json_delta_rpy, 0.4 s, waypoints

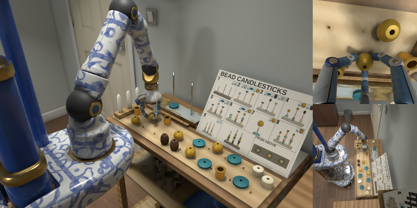R 452 130 39, 0 0 -100, 42 91 0, 38, tips 0 -27 146, 23 13 146, -24 13 146. Base. Camera -252 -702 688, 58 66 -47, 74 -67 -4

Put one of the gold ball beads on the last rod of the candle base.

{"arm": {"position": {"x": 70.6, "y": -60.4, "z": 132.7}, "rotation": {"roll": -0.2, "pitch": 0.2, "yaw": 4.9}, "grip": 0.16, "thumb": {"thumb_x": 0.0, "thumb_y": 7.1, "thumb_z": -2.5}, "index": {"index_x": -10.5, "index_y": -5.7, "index_z": -4.4}, "middle": {"middle_x": 10.7, "middle_y": -4.9, "middle_z": -3.8}}}
